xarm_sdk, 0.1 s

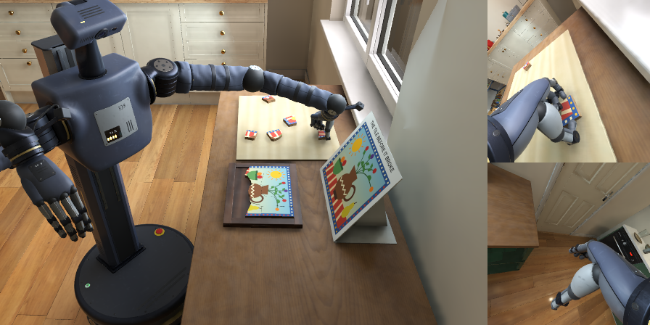R 420 -320 313, 0 0 -100, 100 0 0, 96, tips 15 -12 123, 21 106 124, 4 106 125, -13 107 122, -28 104 102. L 460 680 15, 0 0 -100, 76 -65 0, 31, tips 15 -15 108, 16 -79 108, 6 -43 74, -10 -41 65, -21 -39 59. Base. Camera 1071 -532 891, -51 60 -61, 77 64 -1
right.set_servo_cartesian([419.9, -320.3, 313.0, -180.0, 0.0, 90.0])
right.set_gripper_position(850)
right.move_thumb(15.0, -12.0, 123.1)
right.move_index(21.1, 105.6, 124.2)
right.move_middle(4.0, 106.3, 125.3)
right.move_ring(-12.5, 106.7, 121.6)
right.move_little(-28.1, 104.4, 102.2)
left.set_servo_cartesian([459.8, 680.2, 15.0, 180.0, 0.3, 49.2])
left.set_gripper_position(273)
left.move_thumb(15.4, -15.1, 108.1)
left.move_index(15.7, -78.6, 108.4)
left.move_middle(6.4, -43.3, 74.3)
left.move_ring(-10.0, -40.6, 65.4)
left.move_little(-21.0, -38.9, 59.1)
base.move(0.0, 0.0, 0.0)

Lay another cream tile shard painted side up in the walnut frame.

left.set_servo_cartesian([459.8, 680.3, 15.1, 180.0, 0.3, 49.2])
left.set_gripper_position(247)
left.move_thumb(16.4, -18.1, 106.1)
left.move_index(16.7, -74.6, 107.4)
left.move_middle(6.4, -43.5, 73.8)
left.move_ring(-10.1, -40.6, 65.6)
left.move_little(-21.4, -39.0, 58.6)
